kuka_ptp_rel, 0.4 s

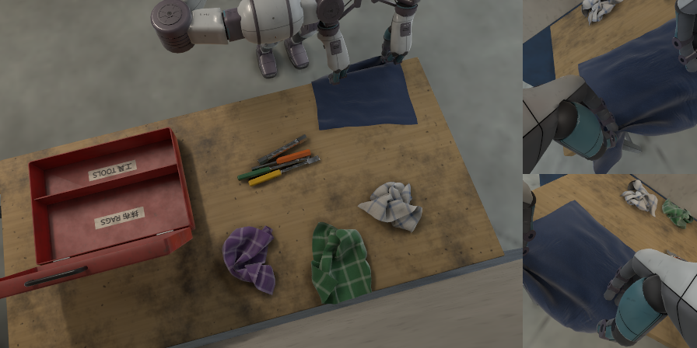R joints 124 41 -87 126 -115 88 -92, 629 -35 850, -21 6 -98, 98 -4 -21, 35, tips 22 30 153, 30 86 155, 6 86 154. L joints 103 55 -65 128 61 -90 65, 630 157 839, -21 -4 -98, -98 5 21, 0, tips 22 -54 150, 30 -70 154, 6 -64 152. Torso joints 283. Base. Camera 1274 -449 2020, -29 5 -96, 30 95 -4

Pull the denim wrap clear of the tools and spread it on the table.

R: PTP_REL {A1 1.79, A2 -0.22, A3 1.70, A4 -2.41, A5 1.98, A6 0.53, A7 -2.56}
R: GRIP(35.8)
